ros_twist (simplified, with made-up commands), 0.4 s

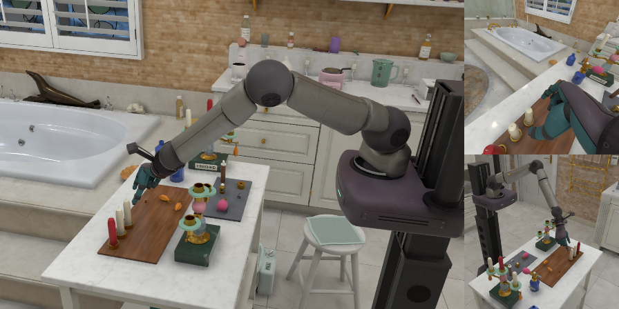R 733 -12 952, 44 16 -88, 35 -94 0, 45, tips 15 6 124, 15 88 126, 6 43 74, -10 40 66, -21 39 60. Base. Camera 311 981 1602, 12 -89 -44, -99 -15 4

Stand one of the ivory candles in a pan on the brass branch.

twist: {linear: {x: 0.044, y: 0.013, z: -0.087}, angular: {x: 0.00, y: 0.00, z: 0.00}}
gripper: {position: 0.034}
thumb: {thumb_x: 0.000, thumb_y: 0.008, thumb_z: 0.000}
index: {index_x: 0.000, index_y: -0.011, index_z: -0.001}
middle: {middle_x: 0.000, middle_y: 0.000, middle_z: 0.000}
ring: {ring_x: 0.000, ring_y: 0.000, ring_z: 0.000}
little: {little_x: 0.000, little_y: 0.000, little_z: 0.000}
cmd_vel: {linear: {x: 0.000, y: 0.000}, angular: {z: 0.000}}
